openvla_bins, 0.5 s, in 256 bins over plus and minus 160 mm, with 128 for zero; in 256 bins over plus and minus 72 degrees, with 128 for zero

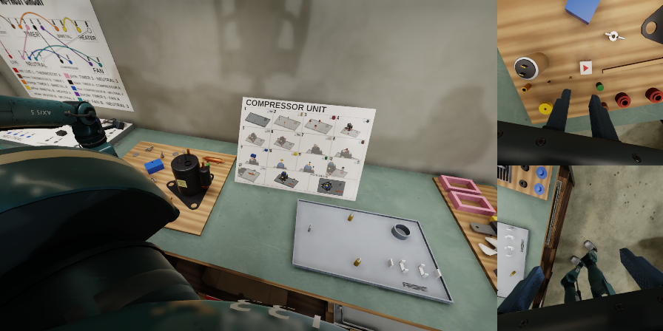R 471 232 149, -1 75 66, 26 64 -73, 110. L -433 25 662, 1 75 66, 78 40 -47, 28. Base. Head 41 41. Camera 553, 0 -75 -66

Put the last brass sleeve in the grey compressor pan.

128 128 128 128 128 128 255 55 121 155 128 127 127 64 128 128 128 128 128
